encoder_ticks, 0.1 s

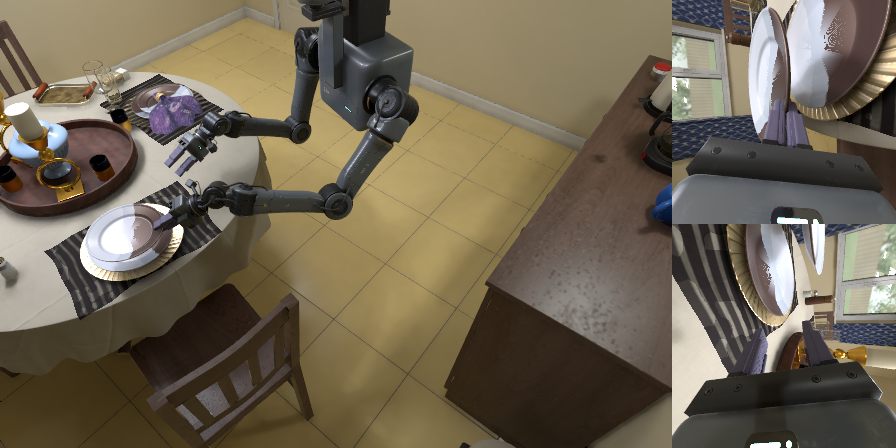R joints 13 -4 0 110 -15 -55 95, 651 -165 887, 90 20 -38, 37 8 92, 50. L joints 42 7 -24 74 -20 -42 120, 782 73 896, 85 -31 -42, -39 14 -91, 6. Torso joints 281. Base. Camera 808 1094 1897, -35 -55 -75, -83 55 -1
2192,1999,2046,3296,1873,1425,3125,50,2528,2133,1779,2895,1826,1566,3415,6,281,0,0,2048

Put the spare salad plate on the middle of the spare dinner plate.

2193,1999,2047,3295,1872,1425,3126,50,2528,2130,1774,2890,1837,1574,3411,0,281,0,0,2048
